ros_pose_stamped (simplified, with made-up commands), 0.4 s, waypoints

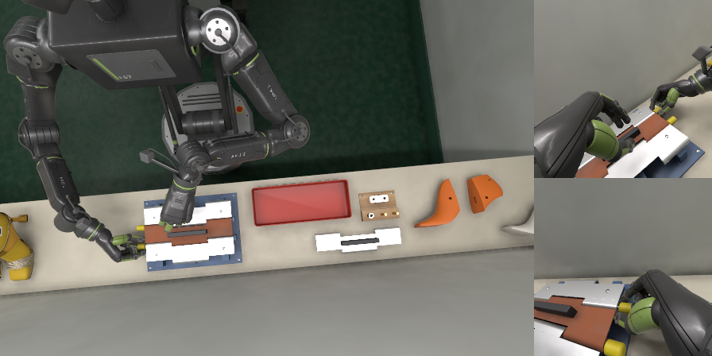R 559 -103 902, 0 82 -57, 100 0 0, 1, tips 15 37 124, 16 60 125, 6 44 72, -10 40 65, -21 39 59. L 469 18 1021, 19 -37 -91, -93 24 -29, 24, tips 15 -27 125, 24 -66 126, 7 -66 125, -10 -40 66, -21 -39 60. Base. Camera 470 295 1861, -9 1 -100, 9 100 0
right_pose: {position: {x: 0.5587, y: -0.1032, z: 0.9017}, orientation: {x: -0.627, y: -0.625, z: -0.329, w: 0.330}}
right_gripper: {position: 0.0005}
right_thumb: {thumb_x: 0.0153, thumb_y: 0.0366, thumb_z: 0.1241}
right_index: {index_x: 0.0161, index_y: 0.0604, index_z: 0.1250}
right_middle: {middle_x: 0.0062, middle_y: 0.0439, middle_z: 0.0719}
right_ring: {ring_x: -0.0095, ring_y: 0.0402, ring_z: 0.0646}
right_little: {little_x: -0.0213, little_y: 0.0391, little_z: 0.0586}
left_pose: {position: {x: 0.4687, y: 0.0181, z: 1.0211}, orientation: {x: 0.579, y: -0.787, z: 0.210, w: 0.035}}
left_gripper: {position: 0.0236}
left_thumb: {thumb_x: 0.0150, thumb_y: -0.0274, thumb_z: 0.1245}
left_index: {index_x: 0.0237, index_y: -0.0659, index_z: 0.1259}
left_middle: {middle_x: 0.0065, middle_y: -0.0660, middle_z: 0.1253}
left_ring: {ring_x: -0.0097, ring_y: -0.0403, ring_z: 0.0662}
left_little: {little_x: -0.0213, little_y: -0.0392, little_z: 0.0596}
base: {forward: 0.0000, left: 0.0000, turn_left: 0.000}

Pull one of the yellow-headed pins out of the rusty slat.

right_pose: {position: {x: 0.5589, y: -0.1140, z: 0.9029}, orientation: {x: -0.634, y: -0.633, z: -0.314, w: 0.314}}
right_gripper: {position: 0.0000}
right_thumb: {thumb_x: 0.0182, thumb_y: 0.0610, thumb_z: 0.1126}
right_index: {index_x: 0.0198, index_y: 0.0358, index_z: 0.1138}
right_middle: {middle_x: 0.0062, middle_y: 0.0441, middle_z: 0.0664}
right_ring: {ring_x: -0.0095, ring_y: 0.0401, ring_z: 0.0603}
right_little: {little_x: -0.0202, little_y: 0.0401, little_z: 0.0545}
left_pose: {position: {x: 0.4685, y: 0.0182, z: 1.0212}, orientation: {x: 0.579, y: -0.787, z: 0.210, w: 0.035}}
left_gripper: {position: 0.0239}
left_thumb: {thumb_x: 0.0150, thumb_y: -0.0271, thumb_z: 0.1246}
left_index: {index_x: 0.0236, index_y: -0.0655, index_z: 0.1256}
left_middle: {middle_x: 0.0065, middle_y: -0.0656, middle_z: 0.1255}
left_little: {little_x: -0.0209, little_y: -0.0391, little_z: 0.0590}
base: {forward: -0.0001, left: 0.0002, turn_left: 0.000}
